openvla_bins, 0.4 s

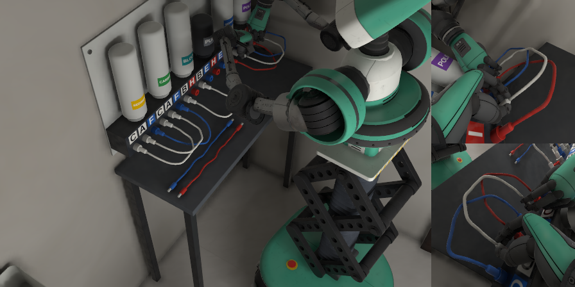R 186 -433 1913, 10 39 92, -48 82 -30, 6, tips 15 35 124, 24 55 125, 8 57 126, -10 43 56, -22 42 51. L 111 -348 1836, 5 49 87, -58 73 -37, 6, tips 15 -36 124, 24 -56 125, 6 -58 126, -10 -42 56, -22 -42 51. Base. Camera 1241, -3 -68 -73

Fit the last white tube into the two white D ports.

125 127 128 128 128 128 0 128 128 128 128 128 128 128 128 128 128 128 128 128 128 128 126 126 130 129 127 128 0 128 128 128 128 128 128 128 128 128 128 128 128 128 128 128 128 128 128
